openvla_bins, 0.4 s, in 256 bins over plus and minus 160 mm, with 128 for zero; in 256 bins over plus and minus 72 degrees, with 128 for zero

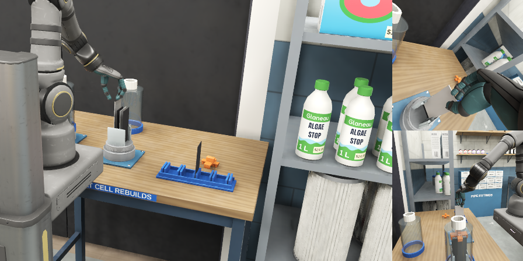R -271 -112 1426, 0 92 38, 98 -8 18, 13, tips 13 26 105, 18 52 105, 4 52 104. Base. Camera 657, 8 -93 -37

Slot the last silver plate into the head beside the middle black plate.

126 144 135 128 128 128 45 128 128 128 128 129 129 127 129 129 128 128 128
